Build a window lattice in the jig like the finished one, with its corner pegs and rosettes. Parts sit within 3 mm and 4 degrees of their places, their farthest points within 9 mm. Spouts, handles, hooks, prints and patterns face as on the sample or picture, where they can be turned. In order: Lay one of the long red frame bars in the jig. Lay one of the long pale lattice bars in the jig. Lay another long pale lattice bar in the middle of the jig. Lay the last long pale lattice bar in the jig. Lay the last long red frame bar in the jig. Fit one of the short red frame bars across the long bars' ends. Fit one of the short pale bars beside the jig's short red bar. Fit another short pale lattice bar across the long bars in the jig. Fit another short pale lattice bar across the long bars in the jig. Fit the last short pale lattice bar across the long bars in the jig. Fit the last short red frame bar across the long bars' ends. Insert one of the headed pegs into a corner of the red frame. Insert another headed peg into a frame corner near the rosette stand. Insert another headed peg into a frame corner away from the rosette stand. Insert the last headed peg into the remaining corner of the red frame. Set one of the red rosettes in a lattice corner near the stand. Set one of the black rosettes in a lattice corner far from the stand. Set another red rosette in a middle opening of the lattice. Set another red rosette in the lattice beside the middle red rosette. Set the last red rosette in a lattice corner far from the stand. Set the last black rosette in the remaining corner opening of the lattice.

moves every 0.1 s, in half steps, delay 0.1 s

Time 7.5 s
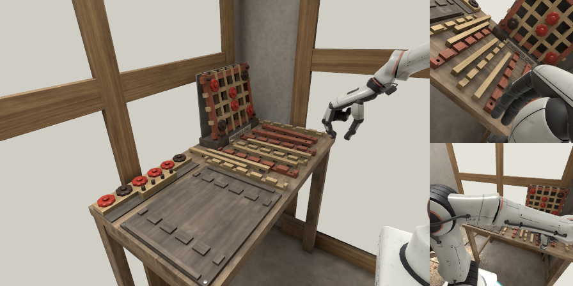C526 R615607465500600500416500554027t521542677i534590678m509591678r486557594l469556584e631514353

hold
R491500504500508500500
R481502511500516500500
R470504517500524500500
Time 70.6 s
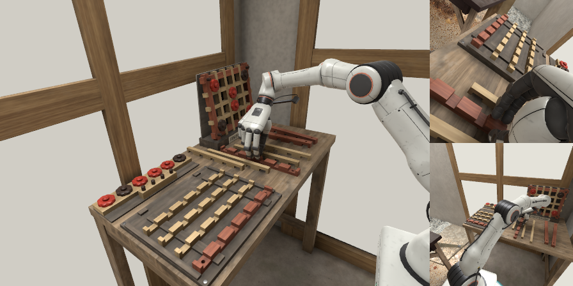C526 R537625469499600499438498422017t521553677i533590677m509593677r486557594l469556585e600544408

Rt500504500
Rt500504500
hold
Rt500504498i500502501m500499500
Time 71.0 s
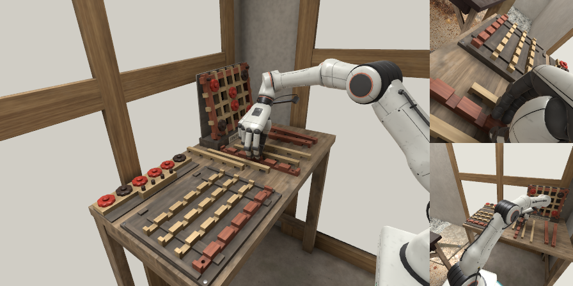C526 R537625469499600499438498422012t522559676i533590676m509593677r486557594l469556585e600544408

Rt500504498r500501498l501500498
Rt500504498i500501501m500498500r500501497l501500497
Rt500504499m500497500r500501496
Rt500504499i500500501r500500497l500501497
Rt501504499r500500497
R505524503t501504498i500499500m500496499
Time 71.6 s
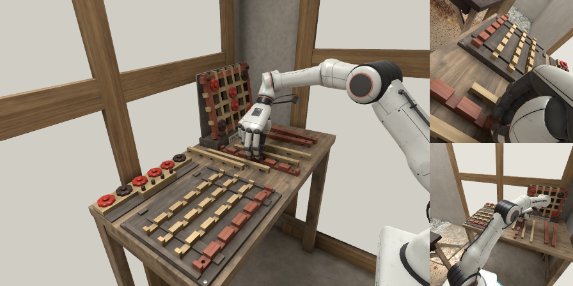C526 R536625468499600499438499422007t522563675i533589676m509592677r486557589l470556580e600544408

R505508503t501504498r500501498l501500499
R505488503t501505498r500501498l501500499
R505470503t501506498i500498500m500495499l500500498
R501460498t501507498
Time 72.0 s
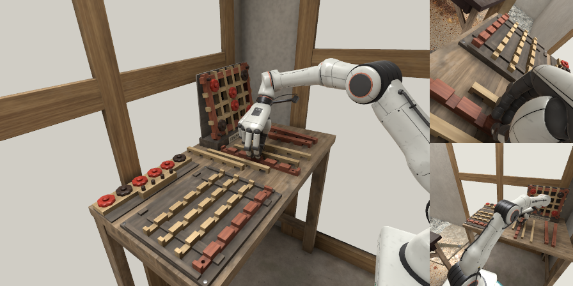C526 R537622469500600500438500421006t522563674i533589677m509592677r486558587l470557579e600544408

R499472497t501508498i500497500m500494498r500500498
R499488497t501508497
Rt501509496i499497499m499493497r499501498l501501499
Rt502510496i499497499
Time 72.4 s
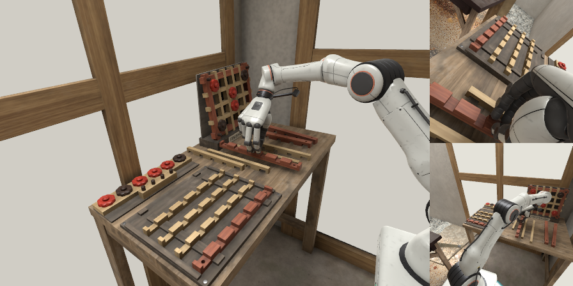C526 R537619469501600501438501421005t521564674i533588677m509592678r486558585l469557578e600543407

R501500498t502511496m499492497
R503508499500502500500t502512495i500496499l500500499
R503516499500504500500t502513495m500491497r500500499
R503520499500504500500t503514494i500495498r500501498
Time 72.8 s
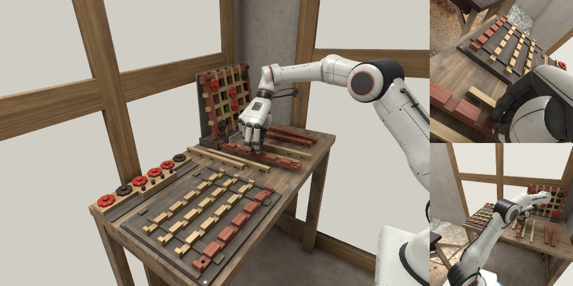C526 R537620469501600501437501422005t521564674i533588677m509592678r485559585l469558577e600543407

R501520498502504501500t503515494m500490496l501500499
R503514499i499494498
R501508498t503516493
R501504498500500500500t502507496i499496499m499491497r500499502l501500501
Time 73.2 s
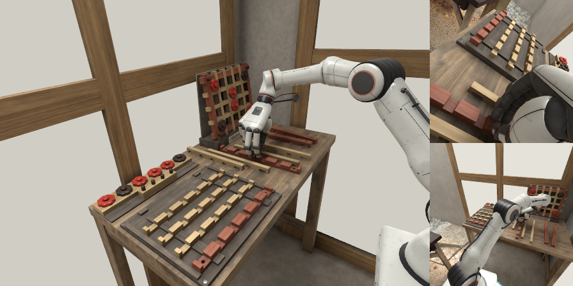C526 R537624469501600501436501424005t521564674i533588676m509592678r486560583l469558576e601542407

Rt501491501i500500501m499495499r500497505l500500504
Rt501481502i501502501m499498500r500499504l500499505
Rt501479503i501504502r500500503
Rt500485502r500500503l500500502
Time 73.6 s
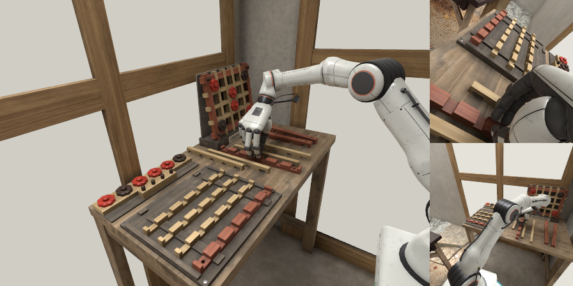C526 R537625469501600501436501423020t522548676i534589677m508589677r486558588l469557580e601543407

Rt500495500m501502501l501500502
Rt499498500r500500503l501500502
Rr500500503l501500502
Rt500500501r500500503l500499502
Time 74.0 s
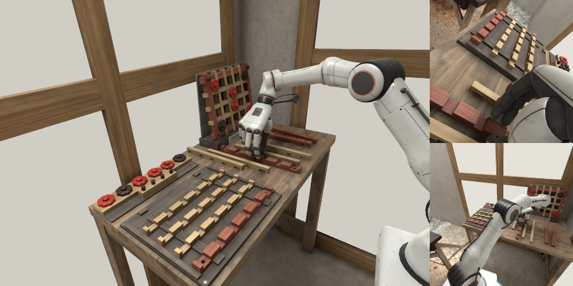C526 R537625469501600501436501424027t521542676i534590678m509591678r486558591l470557583e601543407

hold
R501496498m500499500
Rl501499501
R501494498l501500501
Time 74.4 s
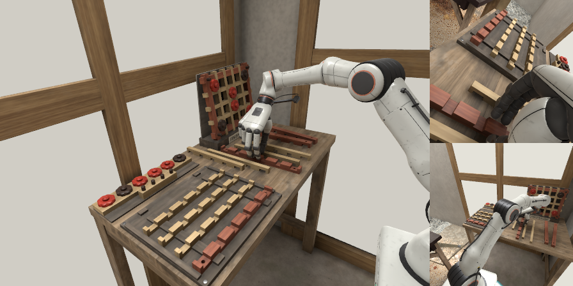C526 R537625469501600501436501424026t521543677i534590678m509590678r486557593l469556584e601542407

R501494498
R501494498
hold
hold
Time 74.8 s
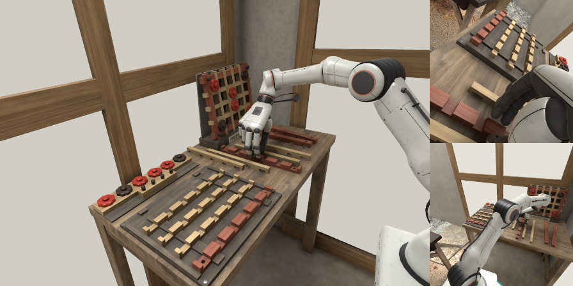C526 R537624469501600501436501423026t521543677i534590678m509590678r486558594l470556585e601542407

hold
R500500500500498500500t500498500i500502500m500502500
R498500499500496500500
R499500497500496500500
R499498497500496500500
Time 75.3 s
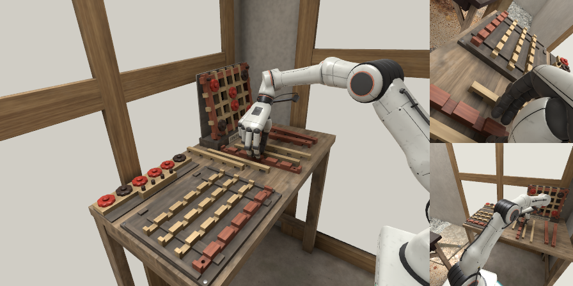C526 R537624469501600501438501422030t521541677i534592678m509592678r486558594l470556585e600543407

R499498497500496500500
R498500499500496500500
R498502499
R501504498500498500500
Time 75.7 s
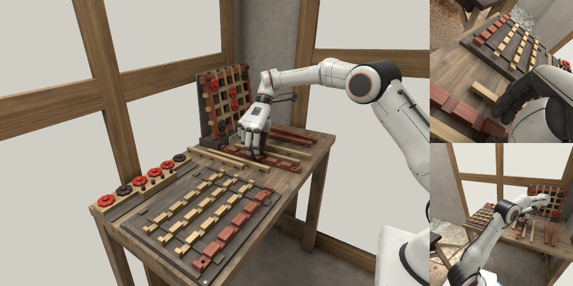C526 R536625469501600501439501420030t521541677i534592678m509592678r486558594l470556585e599544408

R501508498
R501514498
R501516498
R501514498
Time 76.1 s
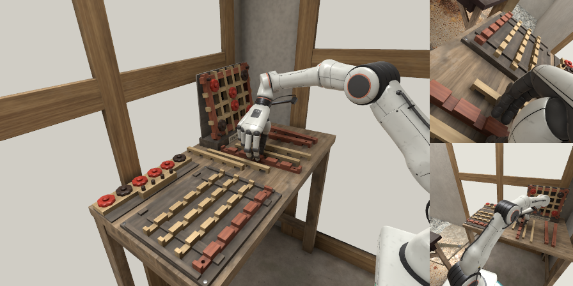C526 R537627469501600501440501420030t521541677i534592678m509592678r486558594l470556585e599545408

R501506498t500500499
R501502498
hold
Rt500502500i500496500m499498500
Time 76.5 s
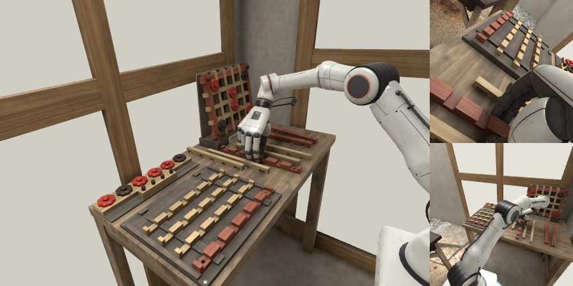C526 R537629469501600501440501420029t521542676i534592678m509591678r486558594l470556585e599545409

Rt500503500i500494499m500495500
Ri500494500m500495500
Rt500499500i500494500m500495500
Rt500506499i499498499m500498499l500500499
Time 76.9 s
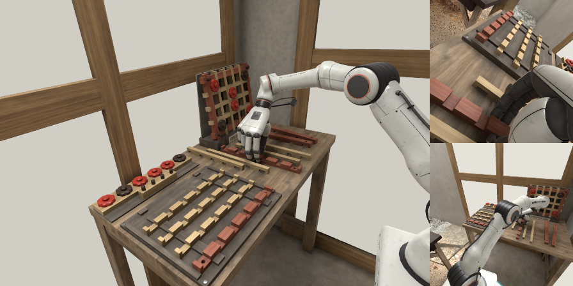C526 R536629469501600501440501420024t521542676i534586679m509587678r486558594l470556585e599545409

Rt502519495i498493497m499493497r500500496l500500496
Rt503532489i498488495m499489494l501500496
Rt503532488i498485495m499486493r500500496l501501496
Rt503532489i498484495m499485493r500500496l501501496
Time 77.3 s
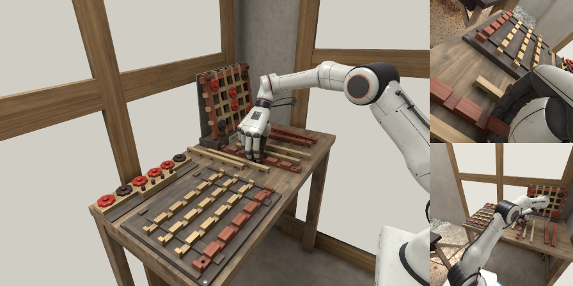C526 R537629469501600501440501420020t522546676i534587678m509587678r486557589l470556580e599545409

Rt503531489m499484493r500500496
Rr500501496l501501497
Rr500501496l500501497
R501494498
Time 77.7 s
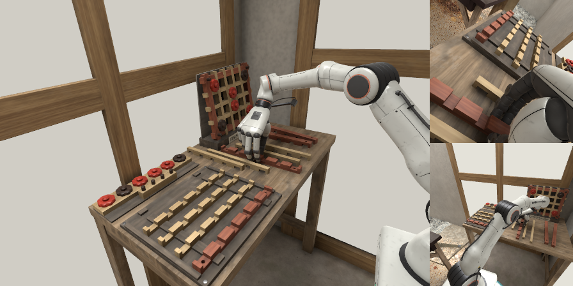C526 R537629469501600501440501420020t521546676i534587678m509587678r486558585l470558577e599545409

R501478498i497484494r499501496l500501497
R501458498
R501452498r499501497l500501497
R501460498
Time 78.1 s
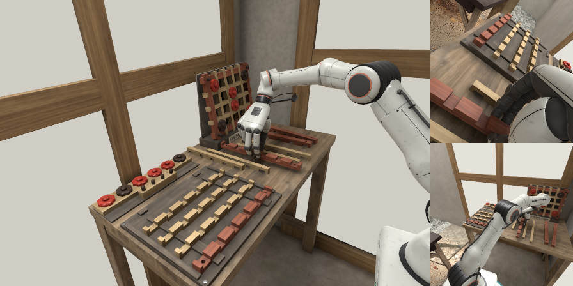C526 R536621469501600501440501420020t521546676i533587678m509587678r486559581l469559573e600544408

R501478498r500502498l500501499
R501492498
R501498498
hold
R501494498
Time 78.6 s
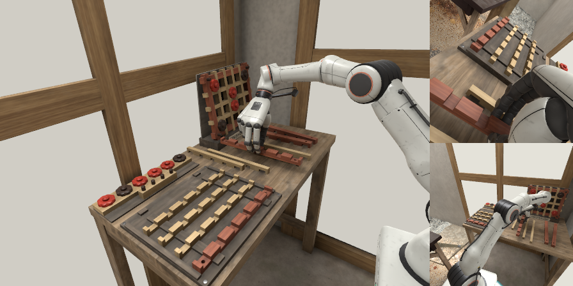C526 R537619469501600501440501420020t521546676i533587678m509587678r486560579l469560572e600544407

R499478494500502500500
R491464487500506500500
R479470470500516500500
R469488456500526500500
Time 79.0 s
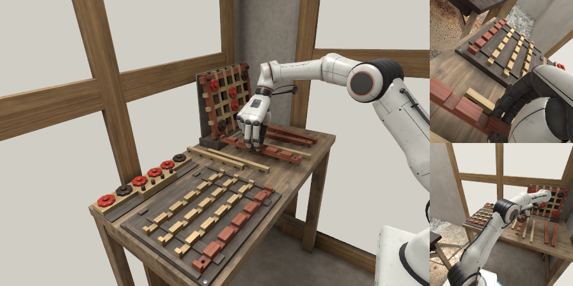C526 R535614468501600501437501422020t521546676i533587678m509587678r486560579l469560572e600540404

R461496446498532499500
R457498444499534497500
R452498445501536498500
R450498449502536501500
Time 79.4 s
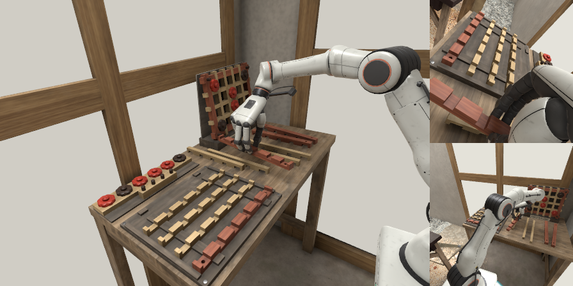C526 R526614457503600499420502440020t521546676i533587678m509587678r486560579l469560572e602531394

R449496450502536501500
R445496453500536500500
R441498455500534500500
R439500458502534501500
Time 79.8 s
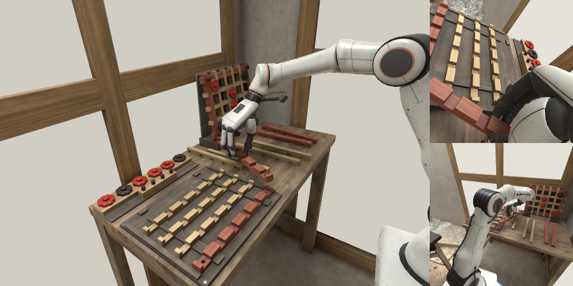C526 R512614446505600498406504467020t521546676i533587678m509587678r486560579l469560572e602526384

R437498457502536501500
R437496457500536500500
R436496459502536501500
R438498460502536501500
